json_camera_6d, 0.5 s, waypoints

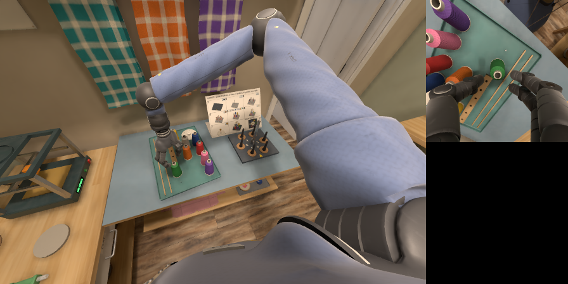R -213 84 746, 0 68 73, -61 58 -54, 52, tips 0 -38 176, 15 37 178, -15 36 178. Base. Camera 763, 0 -68 -73
{"arm": {"position": [-0.213, 0.084, 0.746], "rotation": [0.790, 0.446, -0.422, -0.614, 0.579, -0.537], "gripper": 0.052, "thumb": [0.000, -0.038, 0.176], "index": [0.015, 0.037, 0.178], "middle": [-0.015, 0.036, 0.178]}, "base": [0.000, 0.000, 0.000]}

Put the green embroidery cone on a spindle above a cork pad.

{"arm": {"position": [-0.214, 0.127, 0.795], "rotation": [0.789, 0.446, -0.422, -0.614, 0.579, -0.537], "gripper": 0.052, "thumb": [0.000, -0.038, 0.177], "index": [0.015, 0.037, 0.178], "middle": [-0.015, 0.036, 0.178]}, "base": [0.000, 0.000, 0.000]}
